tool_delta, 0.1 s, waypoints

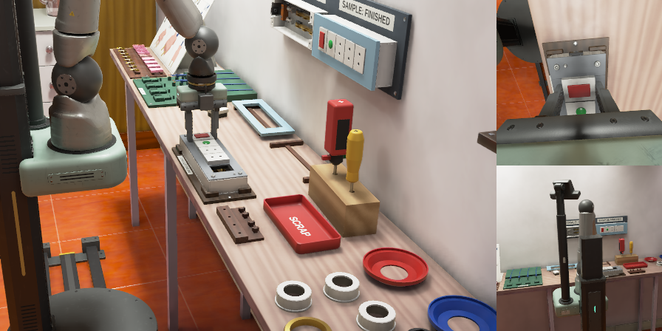R -94 558 1443, 0 100 0, 95 0 32, 49. Base. Camera 619, 1 40 92, 100 -3 0

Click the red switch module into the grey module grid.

R500500514501501500488 B500500500
